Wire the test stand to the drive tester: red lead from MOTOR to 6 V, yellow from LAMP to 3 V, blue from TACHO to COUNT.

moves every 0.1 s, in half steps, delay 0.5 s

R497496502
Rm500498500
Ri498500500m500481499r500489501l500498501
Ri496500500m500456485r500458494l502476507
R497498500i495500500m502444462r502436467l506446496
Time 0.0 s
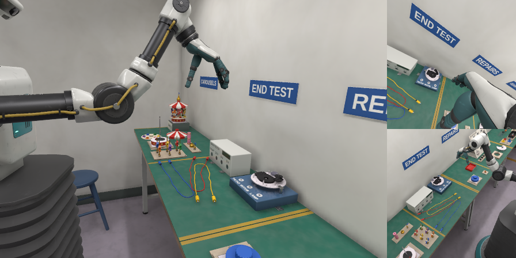C515 R508510439500600500599500513096t515488623i521606624m504606625r487607622l472604602e445521397

Rm502457456r503447447l507438468
Ri498500500m502481467r502475452l504461454
Rl501487464
Rm500499493l501500485
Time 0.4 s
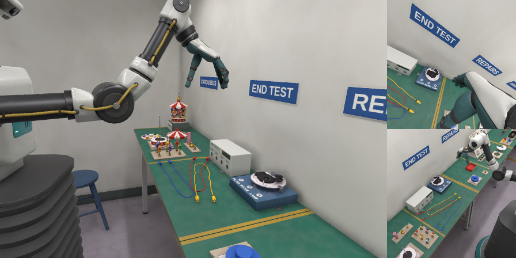C515 R508510439500600500599500513096t515488623i520606624m504595625r487600622l472603603e445520397

Rt500501500i499499500m500500496r500500498l501500494
R495496511t500511501i499489501l501500496
R496496525t500512501
R495496528t500514499i500485496
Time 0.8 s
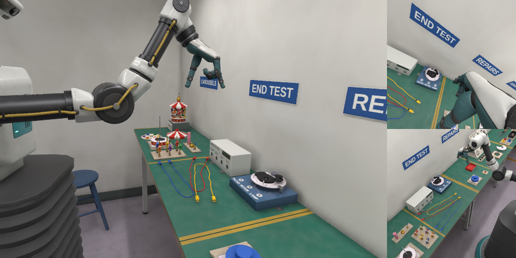C515 R508510438500600500599500513071t515488623i516604624m506544580r490540570l478538570e445521397

R496498518t500512494i500487489
Rt500513486i501486483
Rt500511484i501489486
Rt501510488i502490493
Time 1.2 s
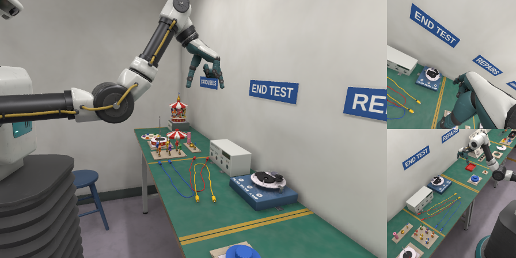C515 R508510439500600500599500513062t515494624i515598625m506544575r490540567l479539560e445520397

Rt501512494i501490498
Rt501510498i500495500
R496496501t501509499i500495500
R496494501t500501499i500498499m500500499r500501499
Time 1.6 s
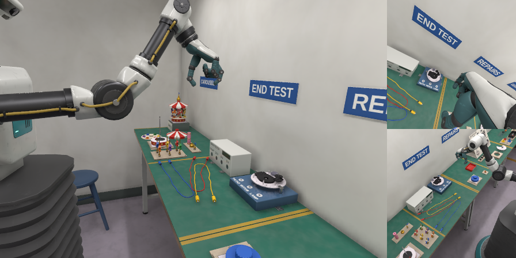C515 R507510443500600500599500513035t515511615i515580612m506544575r490540567l479539560e444519399

Rt500507497i502488495m500500497r500501498l500501498
Rt501500500i500497500m500499500r500501500l501500500
Rt501501501m500500501
Rt501505499i501496500m500500501r500500499l501500500
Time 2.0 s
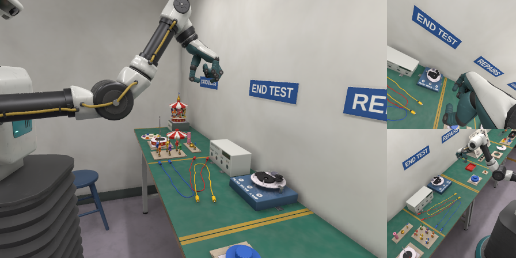C515 R507510442500600500599500513018t517524607i517570608m506544575r490540567l479539560e444519399

Rt500500501i500502501m500500501r500499500l499500500
Rl499500500 B501505504
Rr500500501 B502514511
R496498508t500499500l501500500 B503524519
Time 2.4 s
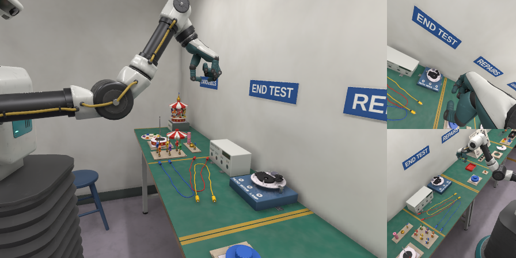C515 R507510442500600500599500513010t517528605i518563606m506543573r490541565l479539559e444519399

B503534527
B504543534
R496496505 B505551540
B505557546
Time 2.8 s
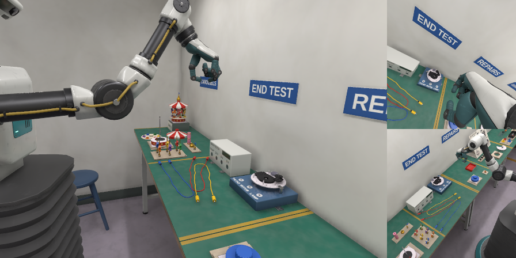C515 R507510444500600500599500513011t517528606i518565608m506543575r490540566l478539559e444519400

B505562550
B505567554
B505570556
B505571557
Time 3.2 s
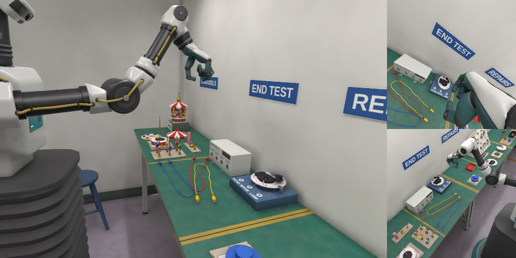C515 R502510472500600500598500522011t517528606i518566608m506543575r490540566l479539559e443518419

B505570556
B505568554
B505564552
B505559548
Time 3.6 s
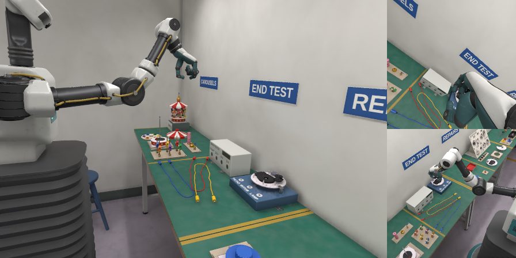C515 R488510519500600500593500536011t517528606i518566608m506543575r490540566l479539559e438518457

B505553543
B505546537
B504538531
B503529523
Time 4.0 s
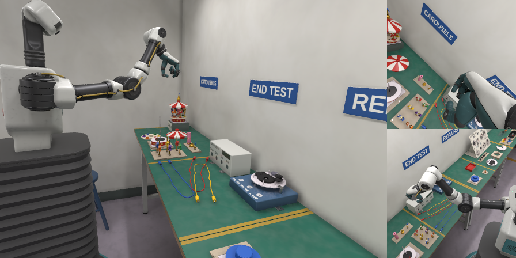C515 R464510569500600500586500551011t517528606i518566608m506543575r490540566l479539559e425519498

B502519515
B501509507
hold
hold
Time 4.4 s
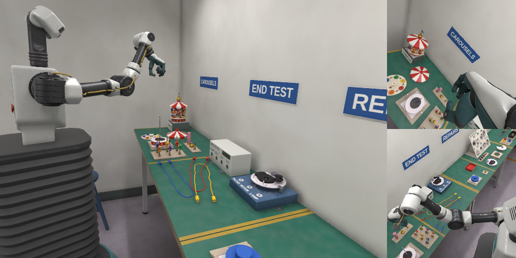C515 R441510602500600500579500561011t517528606i518566608m506543575r490540566l479539559e411519529

R499500498 B500500500
R495512504e500512503
R495530506e504534505
R498550504498500501500e506554508
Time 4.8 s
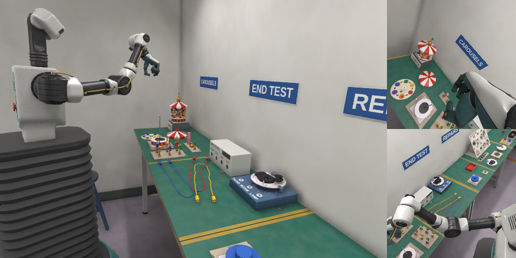C515 R433510612500600500577500564011t517528606i518566608m506543575r490540566l479539559e404519540

R503562500e506566508
R506558501498500501500e507560507
R506568505498500504500e509562506
R506564508498500504500e512554506
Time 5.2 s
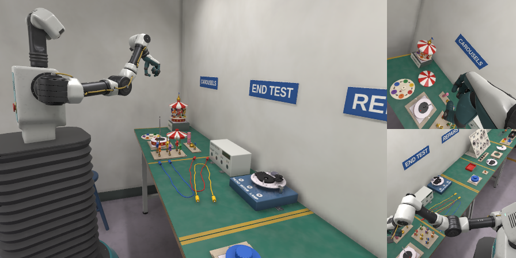C515 R434512611500600500577500564011t517528606i518566608m506543575r490540566l479539559e404519540

R507568507495500504500e512556506
R507568507495500504500e513558508
R507562507e513554508
R504536505e511534505
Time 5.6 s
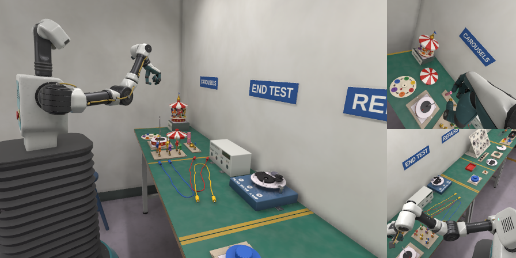C515 R435525612499600499577502564011t517528606i518566608m506543575r490540566l479539559e405532542

R498508501500500500500
hold
hold
hold
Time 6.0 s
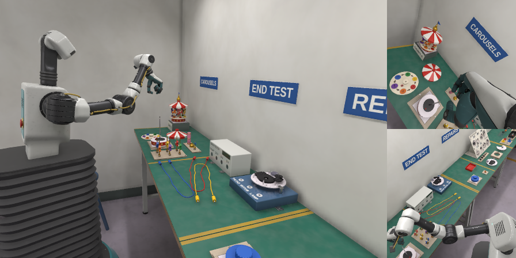C515 R437539613496600496577506564011t517528606i518566608m506543575r490540566l479539559e407544543

hold
hold
R500500497
R503500498500504500500
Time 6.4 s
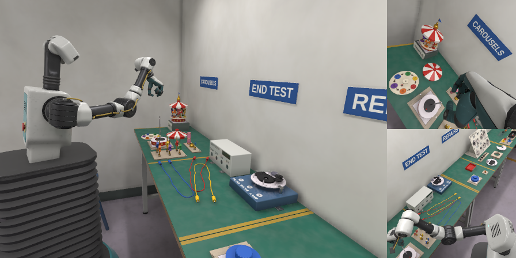C515 R437542614495600496577506564011t517528606i518566608m506543575r490540566l479539559e408548544

R510504497502506499500
R518508497500510497500
R524512495502514496500
R531514495502518496500
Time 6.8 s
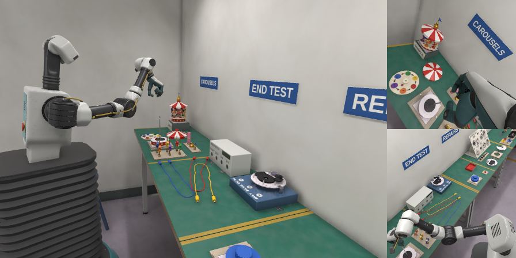C515 R438542614495600496577506564011t517528606i518566608m506543575r490540566l479539559e408548544

R539518492503520493500
R546522489503524493500
R549524487503526490500
R556524482505530489500
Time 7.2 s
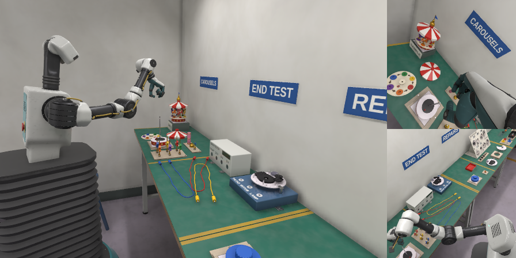C515 R441544613496600496580505560011t517528606i518566608m506543575r490540566l479539559e408549544

R561528478503532488500
R566530472504536485500
R570534467504538482500
R575534461503540480500
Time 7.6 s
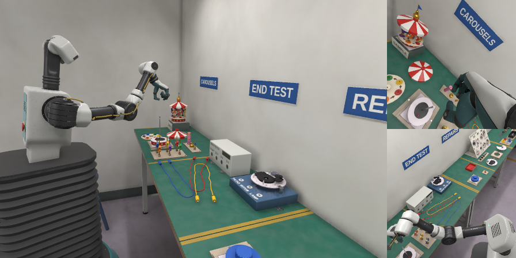C515 R449548612499600499588501547011t517528606i518566608m506543575r490540566l479539559e409552543

R579534453504540478500
R581532444502542476500
R579532438502542472500
R579530431499542468500
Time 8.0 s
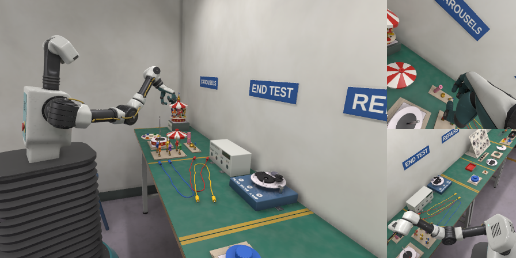C515 R462554607508600501596492526011t517528606i518566608m506543575r490540566l479539559e410557542

R575528423498542467500
R572522416499542464500
R568520409496540461500
R564514404493538456500
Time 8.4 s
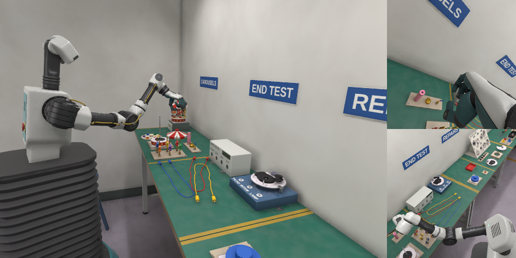C515 R479561598523597499597477498011t517528606i518566608m506543575r490540566l479539559e412564539

R555508401491536453500
R548500399489532451500
R539492400487528448500
R529480407483524446500
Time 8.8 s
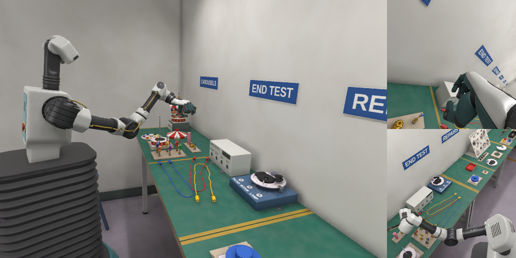C515 R496567581543590489585456471011t517528606i518566608m506543575r490540566l479539559e412573535

R520472414478518442500
R512460427472510441500
R505450445467500440500
R495442469462488441500
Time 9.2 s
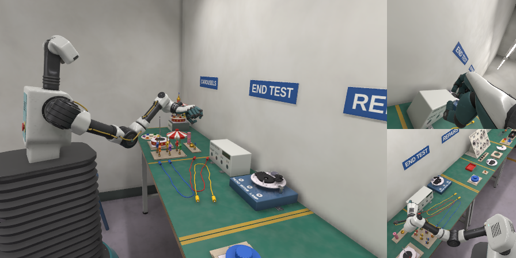C515 R508568561564571471558430458011t517528606i518566608m506543575r490540566l479539559e412584530

R488440497460476448500
R483444524457470457500
R480452544457464467500
R478462558457460474500
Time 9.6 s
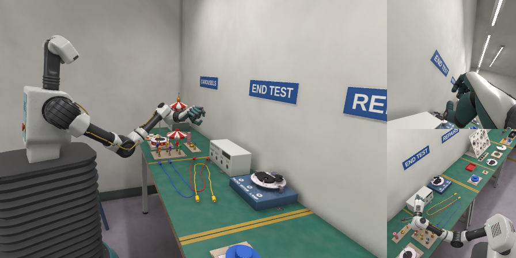C515 R513560544582536456522408466011t517528606i518566608m506543575r490540566l479539559e410594523

R477468564462460481500
R476474569463458487500
R474478570464458491500
R473484569465456496500
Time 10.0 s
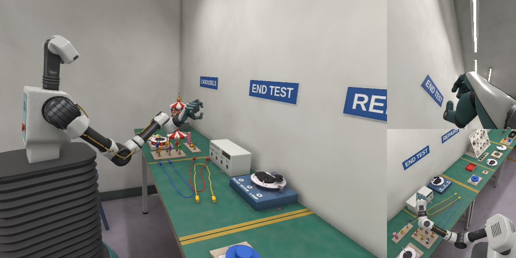C515 R512548545594495466493400494011t517528606i518566608m506543575r490540566l479539559e407602516

R474488566467456502500
R474494560469456508500
R475500555471456514500
R477506546474456521500
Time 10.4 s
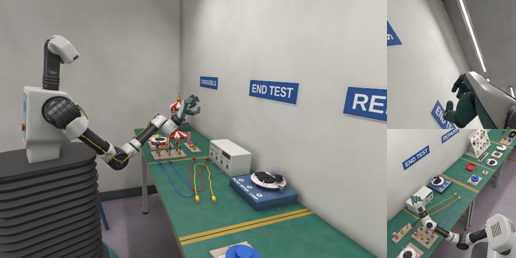C515 R508542559598479497480403516011t517528606i518566608m506543575r490540566l479539559e404606513

R480516541477458529500
R483528532477460536500
R489542523478466545500
R494548512482474550500
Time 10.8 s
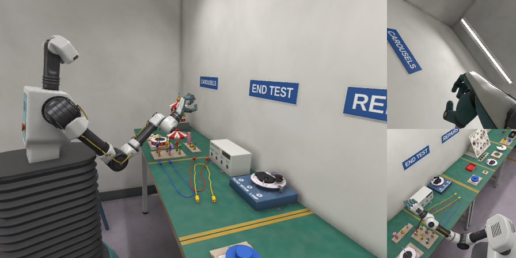C515 R503542573594484530475408531011t517528606i518566608m506543575r490540566l479539559e404607512

R498554504484480553500
R501558494487488557500
R504560485488494558500
R504560478490502559500
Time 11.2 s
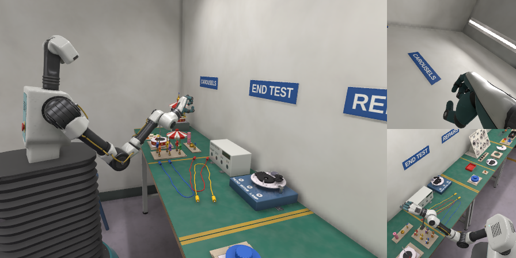C515 R500548582582511556484410540011t517528606i518566608m506543575r490540566l479539559e406606511

R505558472491506556500
R505556469493512555500
R504554465494516553500
R505550462496520552500
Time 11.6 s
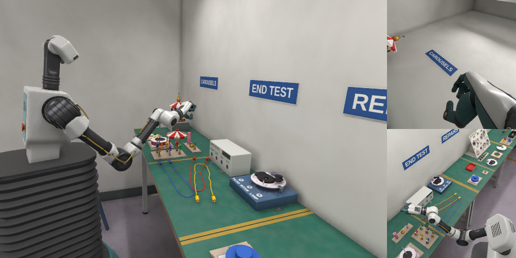C515 R499561582565545562513414549011t517528606i518566608m506543575r490540566l479539559e410606509

R504546460498524548500
R504542460498526546500
R502540459499528543500
R503536456499530540500
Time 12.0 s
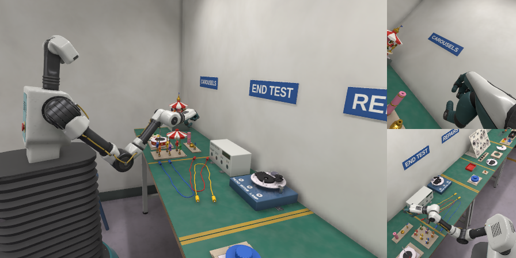C515 R500574577545570556546428552011t517528606i518566608m506543575r490540566l479539559e412606507

R501532457500530537500
R502528459500530534500
R502524462499530530500
R500520463500530527500
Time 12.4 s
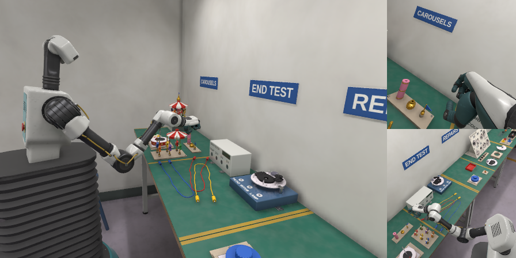C515 R501585568528582549575449543011t517528606i518566608m506543575r490540566l479539559e413606504

R499516464500528524500
R499514464501528522500
R498514467501526519500
R497512472500524517500
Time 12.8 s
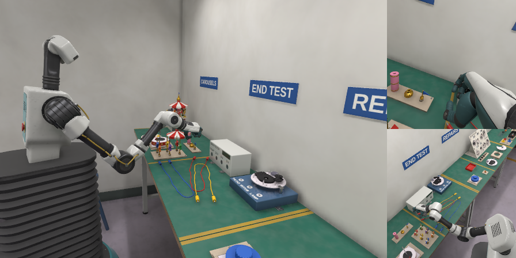C515 R501592559516588545592471525011t517528606i518566608m506543575r490540566l479539559e415606502

R497508475501522514500
R498504477501520512500
R498504480500516510500
R498502484500514507500
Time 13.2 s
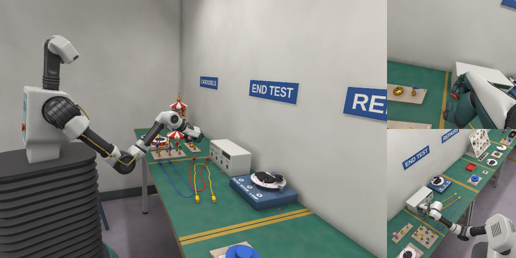C515 R502596552510590543599486506011t517528606i518566608m506543575r490540566l479539559e416606501

R497500490499510506500
R497500492500508503500
R496498495500504503500
hold
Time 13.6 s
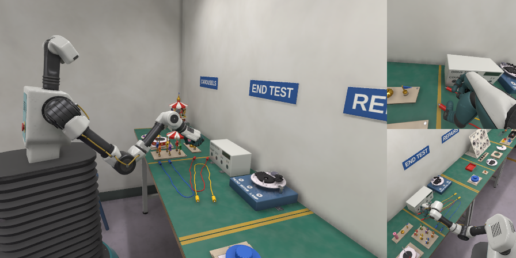C515 R501599547508590543599496491011t517528606i518566608m506543575r490540566l479539559e416606500

hold
hold
hold
hold
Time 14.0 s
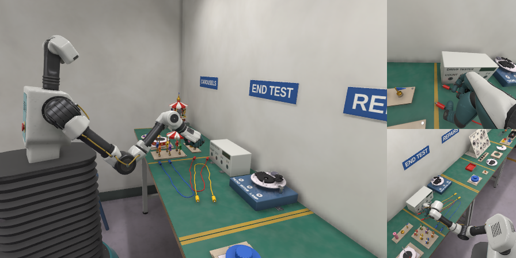C515 R501599545507590542599500484011t517528606i518566608m506543575r490540566l479539559e417606500

R498496501
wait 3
R496512498
R496530498
R496550495
R498554497502500499500
R497548500
R498536504
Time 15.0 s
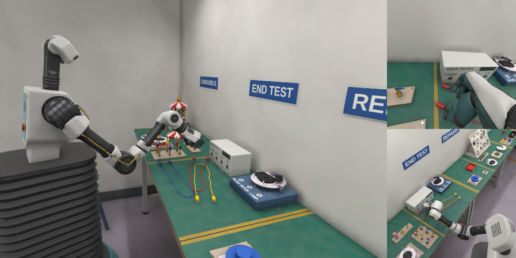C515 R501599545507590542599500484011t517528606i518566608m506543575r490540566l479539559e417606500

R498518504
R498506504
R498498501
hold
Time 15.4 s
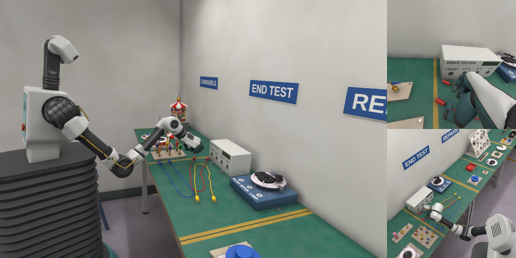C515 R501608544507590542599500484011t517528606i518566608m506543575r490540566l479539559e414609496

hold
hold
R501504514
R501512526
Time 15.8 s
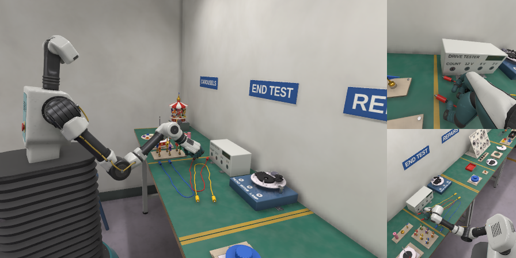C515 R501614545507590543599500484011t517528606i518566608m506543575r490540566l479539559e412611495

R501522529
R498526518
R499526508
R498520501
R498512501
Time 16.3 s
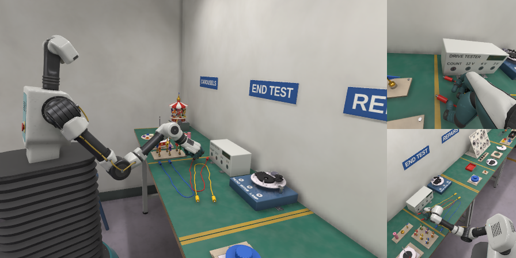C515 R502615546507590543599500484011t517528606i518566608m506543575r490540566l479539559e412611496

R497506500
hold
hold
Rt500505500i500495500
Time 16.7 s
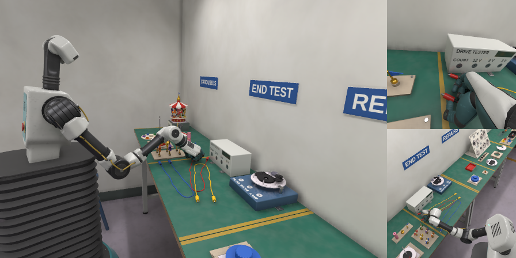C515 R502620549507590542599500484011t517528606i518566608m506543575r490540566l479539559e410611498

hold
Ri500495500
Ri501495500
Ri501495500
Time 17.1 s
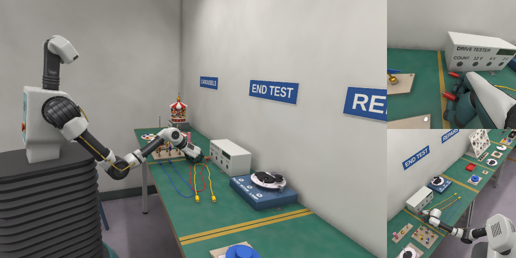C515 R502622549507590543599500484011t518528606i518566608m506543575r490540566l479539559e409612498

Rt500501500i501495500
Rt500498500i500499500
Rt500501499i500498499m500500498r500500498l500500499
R497496502t500502498i500498498m500500497r500500497l500500497
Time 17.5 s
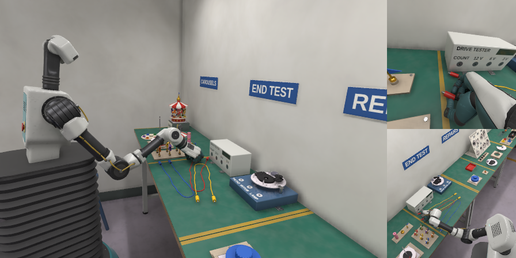C515 R502622549507590543599500484005t518533606i518562608m506543575r490540566l479539559e409612498

R497490502t500504498i500497498m500500497
R498482501i500496499m500500497r500500497
R498474501t500501500i500498500m500500497r500500497l501501498
R497472500m500500497l501501498
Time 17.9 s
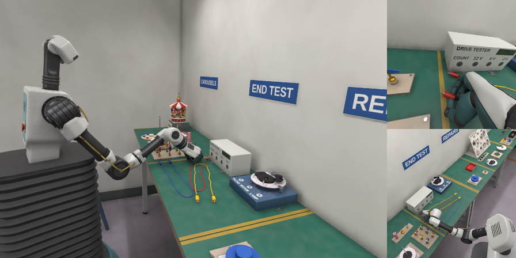C515 R502622549507590543599500484004t518532606i519559608m506543575r490540566l479539559e409612498

R497480500m500500497r500501498l500501498
R497488500m500501498
hold
hold
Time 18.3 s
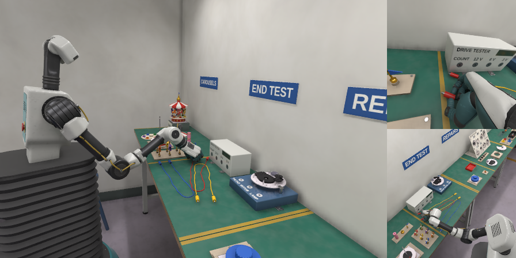C515 R502620550507590543599500484002t518534605i518558608m506543571r490540563l479539557e410611498

hold
R499478496496492498500i501497498m500500501
R503462490490484497500t500502499m501500500
R507460483485474493500t500503499i501495498m500500499r500501499
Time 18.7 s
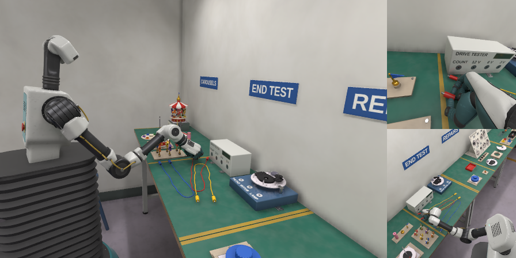C515 R502618549507590543599500484002t518534606i518559608m506544567r490541560l478540554e411610499

R508474477483468493500r500501498l500500499
R509488471483464493500m500500498
R511492470483464493500
R511496467483464493500
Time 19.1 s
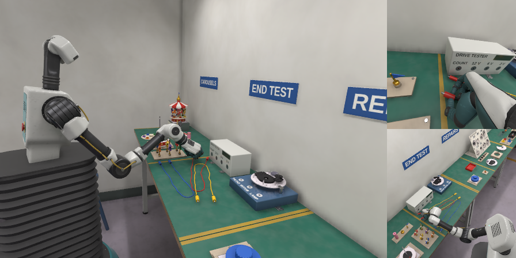C515 R502615549506591541599499487002t518534606i518559608m506544568r490541560l478540554e411610499

R511498465483464490500
R512502462485464489500
R512504459485464489500
R512502459485464489500
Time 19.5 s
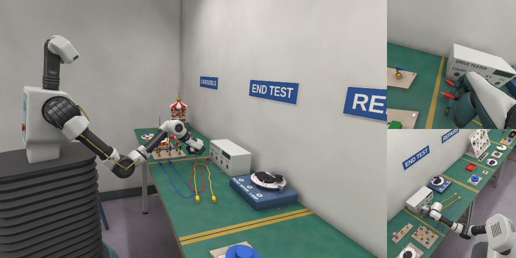C515 R504612544502595532599495509002t518534606i519558608m506544566r490542559l478540553e417608495

R513500456486464488500
R515502452487464485500
R515502449486464483500
R517502448486466483500
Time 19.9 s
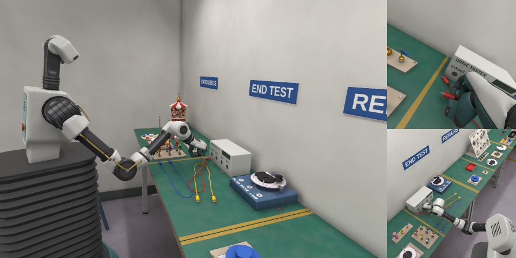C515 R507613536502598521593491535002t518534606i519558608m507544565r490542558l478540553e422607486

R519500444487466482500
R520500442489466481500t501504498l501501499
R520496439489468478500
R522496438489468478500t501505498i501495497m500501499r500501499
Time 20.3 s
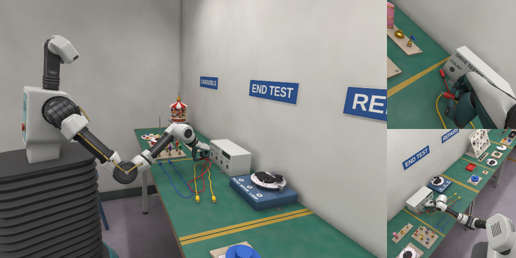C515 R511614527507599512581488558002t518534606i519558608m507544565r490542558l478540553e425606474

R523494436488470477500i501494497m500501498r499501498l500500499
R525492432490472475500i500495497
R527490431490472473500t500504498i500496498
R527488429491472470500
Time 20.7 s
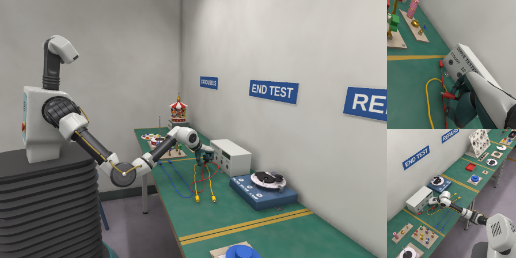C515 R515615515518598506563485576002t518534606i519558608m507544565r490542558l479541553e428603461

R529486427489474468500t500503499m500500501
R531482426489478468500t501504498
R532478425488480467500t501503499r500500501
R534476424487482465500l500500501
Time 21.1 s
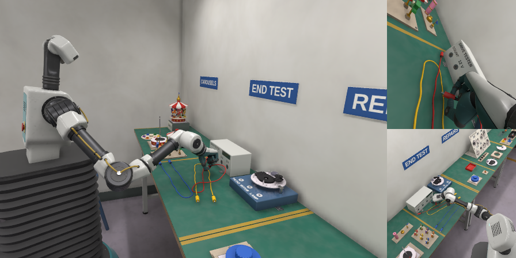C515 R521614502533594503543482589003t518534606i518558608m507545564r490543557l478541552e429597445

R534476424489484464500m500499501
R537474424489486464500
R538472423486488463500
R541470424485490462500
